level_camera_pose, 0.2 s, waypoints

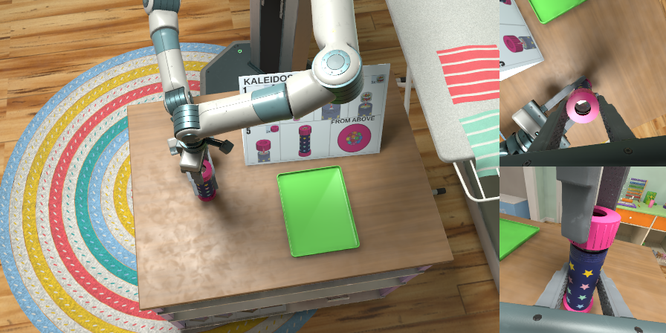R -138 1320 508, 29 42 -86, -95 0 -32, 46. L -141 1216 521, 0 100 0, -18 0 -98, 55. Base. Camera 1395, -1 92 40, 100 1 0
R466830377529542414405500468046 L465804380500600500482500402055 B500500500

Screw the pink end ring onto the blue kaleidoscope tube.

R465830377529542414405500468036 L465806380500600500482500402045
